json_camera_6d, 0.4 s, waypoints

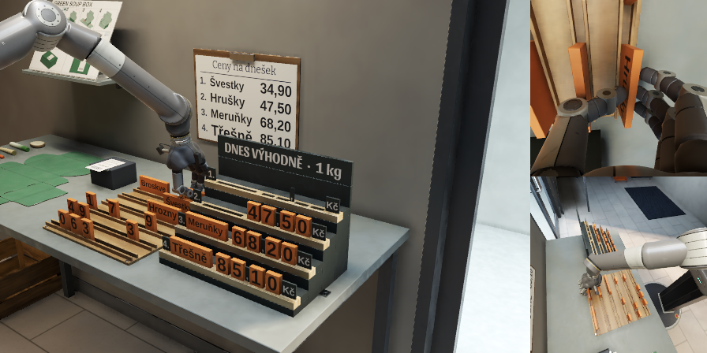R -226 55 1617, 10 88 47, 57 -44 69, 10, tips 0 0 170, 30 39 178, 0 33 179, -30 37 178. Camera 1517, 0 -94 -34
{"arm": {"position": [-0.226, 0.055, 1.617], "rotation": [-0.815, -0.200, 0.544, 0.571, -0.439, 0.694], "gripper": 0.010, "thumb": [0.000, 0.000, 0.170], "index": [0.030, 0.039, 0.178], "middle": [0.000, 0.033, 0.179], "ring": [-0.030, 0.037, 0.178]}}

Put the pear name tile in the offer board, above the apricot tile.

{"arm": {"position": [-0.226, 0.055, 1.617], "rotation": [-0.815, -0.200, 0.544, 0.571, -0.439, 0.694], "gripper": 0.005, "thumb": [0.000, 0.000, 0.170], "index": [0.030, 0.038, 0.178], "middle": [0.000, 0.029, 0.178], "ring": [-0.030, 0.037, 0.178]}}
